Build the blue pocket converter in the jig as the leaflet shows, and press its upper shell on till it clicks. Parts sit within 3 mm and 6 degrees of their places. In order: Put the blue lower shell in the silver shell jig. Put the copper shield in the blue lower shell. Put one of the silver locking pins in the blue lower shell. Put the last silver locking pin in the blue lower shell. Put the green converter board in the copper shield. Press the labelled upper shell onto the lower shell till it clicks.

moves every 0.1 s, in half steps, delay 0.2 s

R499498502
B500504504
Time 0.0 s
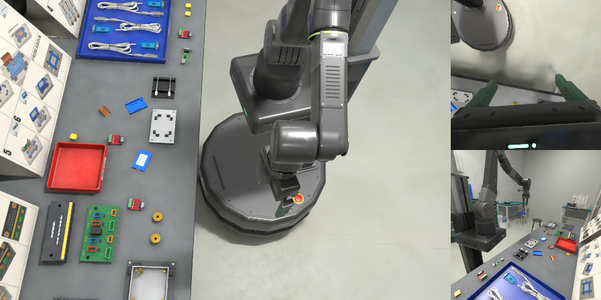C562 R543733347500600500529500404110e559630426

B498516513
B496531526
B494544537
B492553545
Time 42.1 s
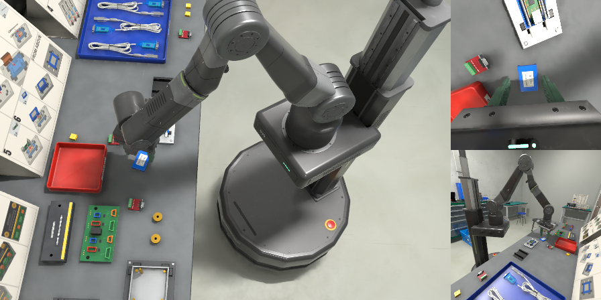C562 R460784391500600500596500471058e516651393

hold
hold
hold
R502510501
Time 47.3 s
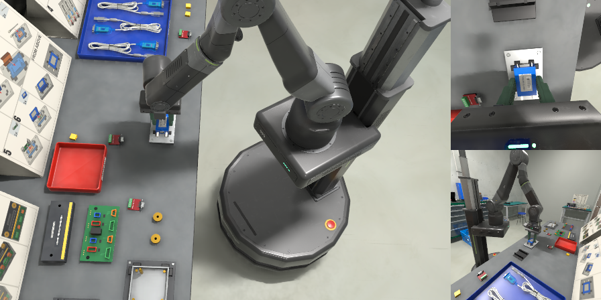C562 R474784419500600500600500500037e519645409

R503500499
R503504499500500500514
R502504501500500500513
hold
hold
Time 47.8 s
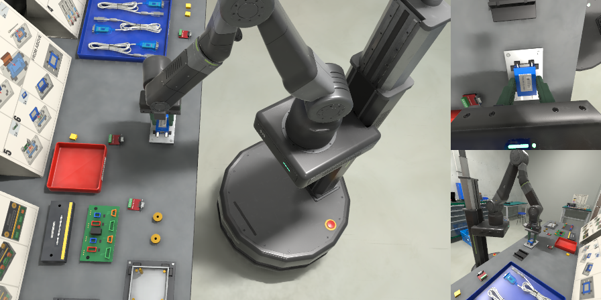C562 R474785419500600500600500500037e519646409

hold
hold
R503496499
R503482499
R502464497500500500540
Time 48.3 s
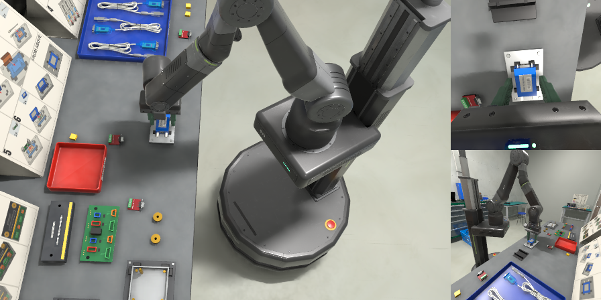C562 R474785419500600500600500500050e519646409

R502448492500500500540
R501438487500500500540
R502428482500500500540
R501426479500500500540
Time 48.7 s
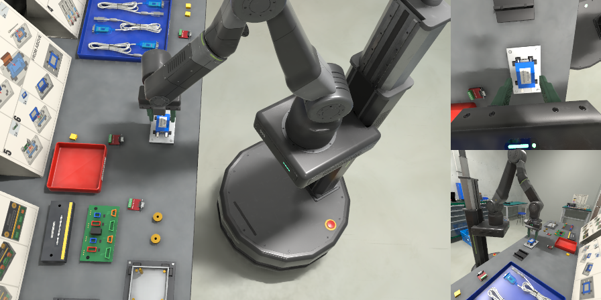C562 R474775418500600500600500500063e527641409

R502440482500500500526
R502460489
R503480495
R501492498
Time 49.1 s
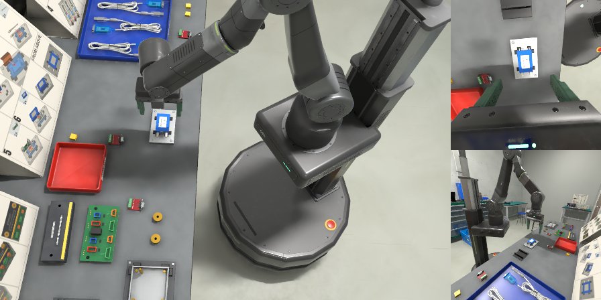C562 R474762415500600500600500500090e536635409

hold
hold
hold
hold
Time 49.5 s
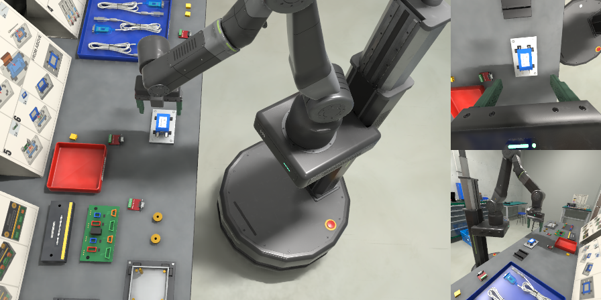C562 R474761414500600500600500500099e537635409

hold
hold
hold
hold
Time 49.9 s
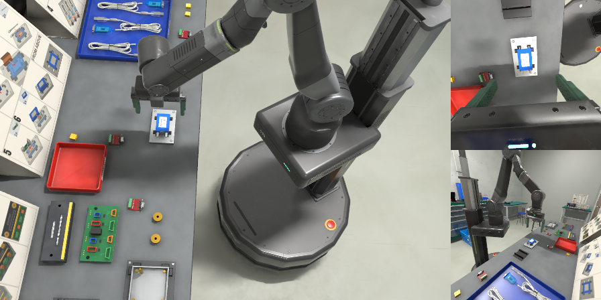C562 R474762414500600500600500500110e537635409

hold
hold
hold
hold
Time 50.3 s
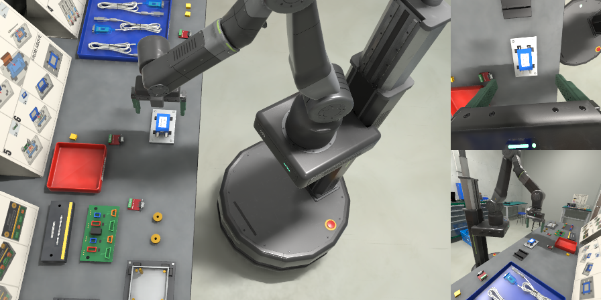C562 R474762414500600500600500500110e537635409

hold
hold
hold
hold
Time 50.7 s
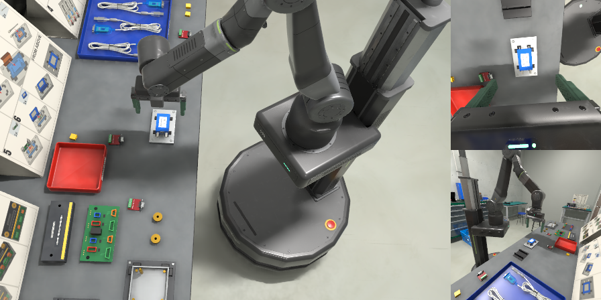C562 R474762414500600500600500500110e537635409

done
